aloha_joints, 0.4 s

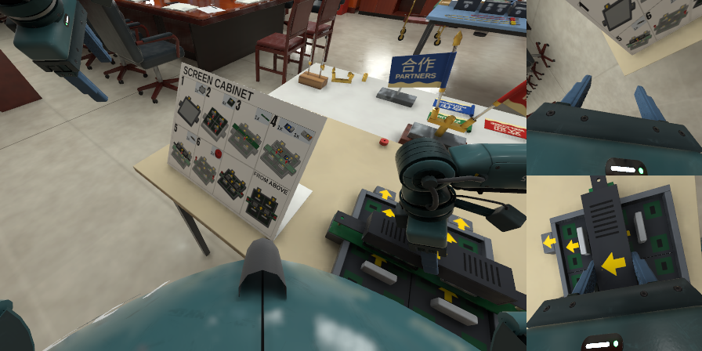R joints 102 63 -117 135 -91 105 -167, 258 -319 86, -26 -44 -86, -86 51 0, 58. L joints 114 60 -89 105 -95 92 -39, 506 305 309, 46 8 -89, -88 -9 -46, 77. Torso joints 330. Base. Head 0 49. Camera 108 0 476, 66 0 -75, 0 -100 0
[1.990, 1.046, -1.551, 1.836, -1.663, 1.606, -0.689, 0.70, 1.775, 1.094, -2.045, 2.360, -1.593, 1.825, -2.913, 0.53, 0.330, 0.000, 0.000, 0.000, -0.002, 0.848]

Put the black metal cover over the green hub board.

[1.990, 1.047, -1.551, 1.837, -1.663, 1.606, -0.689, 0.70, 1.755, 1.089, -2.055, 2.353, -1.616, 1.810, -2.910, 0.44, 0.330, 0.000, 0.000, 0.000, -0.002, 0.848]
